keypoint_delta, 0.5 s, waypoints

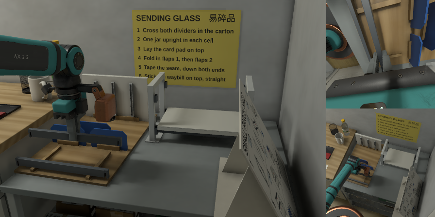R -266 399 814, 0 100 0, 23 0 97, 11. Base. Camera 509, -1 36 93, 100 2 0

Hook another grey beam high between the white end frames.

R639355556504501511495501490 B500500500
